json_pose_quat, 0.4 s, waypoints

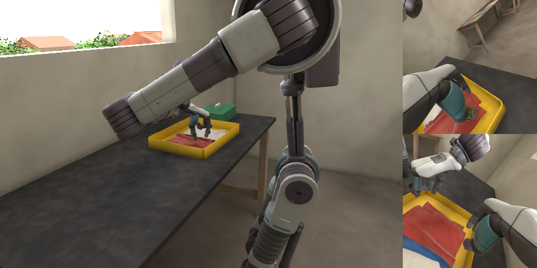R 547 -426 152, 0 0 -100, 24 97 0, 29, tips 21 34 153, 30 83 154, 6 83 154. L 361 -290 99, 0 0 -100, 64 77 0, 24, tips 21 -27 153, 22 -89 155, 9 -55 92. Base. Camera -16 906 565, 28 -90 -35, -96 -29 -3
{"right": {"position": [0.547, -0.426, 0.152], "rotation": [0.001, 0.119, 0.993, 0.001], "gripper": 0.029, "thumb": [0.021, 0.034, 0.153], "index": [0.030, 0.083, 0.154], "middle": [0.006, 0.083, 0.154]}, "left": {"position": [0.361, -0.290, 0.099], "rotation": [0.001, -0.340, -0.940, 0.002], "gripper": 0.024, "thumb": [0.021, -0.027, 0.153], "index": [0.022, -0.089, 0.155], "middle": [0.009, -0.055, 0.092]}, "base": [0.000, 0.000, 0.000]}

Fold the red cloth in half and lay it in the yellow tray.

{"right": {"index": [0.030, 0.082, 0.154], "middle": [0.006, 0.082, 0.154]}, "left": {"position": [0.356, -0.299, 0.025], "rotation": [0.007, -0.274, -0.962, 0.007], "gripper": 0.023, "index": [0.022, -0.088, 0.155]}}
